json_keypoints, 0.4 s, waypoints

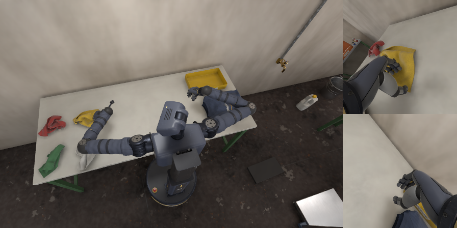R 418 -251 1003, 0 0 -100, 94 35 0, 30, tips 15 24 124, 21 69 126, 4 70 125, -12 70 122, -28 72 109. L 506 485 839, 2 4 -100, -53 -85 -4, 50, tips 15 -14 124, 21 -80 125, 4 -79 125, -13 -80 122, -27 -82 109. Base. Camera -318 183 2170, 47 -18 -87, -27 -96 5
{"right": {"points": [418.1, -251.1, 1122.6, 394.9, -259.7, 1002.5, 442.0, -242.2, 1002.7], "thumb": [15.1, 24.4, 124.3], "index": [21.0, 69.4, 125.6], "middle": [4.1, 69.8, 125.0], "ring": [-12.3, 70.2, 121.6], "little": [-27.9, 72.0, 109.5]}, "left": {"points": [503.4, 480.6, 958.8, 487.4, 455.4, 837.4, 524.5, 515.0, 840.4], "thumb": [15.0, -14.1, 124.1], "index": [20.9, -79.6, 125.0], "middle": [4.4, -79.4, 124.9], "ring": [-12.6, -79.8, 121.7], "little": [-27.4, -82.0, 109.0]}, "base": [0.0, 0.0, 0.000]}

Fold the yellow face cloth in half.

{"right": {"points": [418.3, -251.2, 1122.6, 394.9, -259.6, 1002.5, 442.3, -242.0, 1002.7], "thumb": [15.5, 24.2, 124.3], "index": [21.0, 70.0, 124.8], "middle": [4.1, 69.5, 125.0], "ring": [-12.4, 70.3, 121.6], "little": [-27.8, 71.8, 109.5]}, "left": {"points": [498.7, 487.4, 938.1, 485.9, 460.1, 816.7, 515.8, 524.1, 819.8], "thumb": [15.1, -13.9, 124.1], "index": [21.1, -79.5, 124.8], "middle": [4.4, -79.5, 124.8], "ring": [-12.5, -79.6, 121.6], "little": [-27.3, -81.9, 108.9]}, "base": [0.1, 0.0, 0.000]}
